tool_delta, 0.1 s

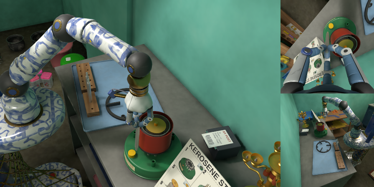R 21 757 675, 2 100 0, 69 -1 72, 3, tips 0 -10 146, 8 5 146, -9 5 146. Base. Camera 1052, 3 68 74, 100 -4 0

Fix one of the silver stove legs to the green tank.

R459522505500498508497t500512494i485491490m515491490 B500500500
